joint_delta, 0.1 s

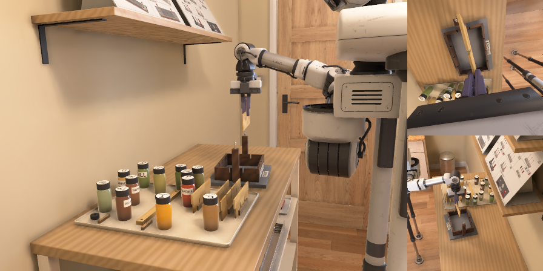R joints 99 110 -75 80 -71 108 -109, 542 -443 254, 0 1 -100, -99 -10 0, 3. Torso joints 624. Base. Camera 249 817 422, 34 -92 -19, -94 -34 -4

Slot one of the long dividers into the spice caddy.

R511460478529483471509497 B500500500
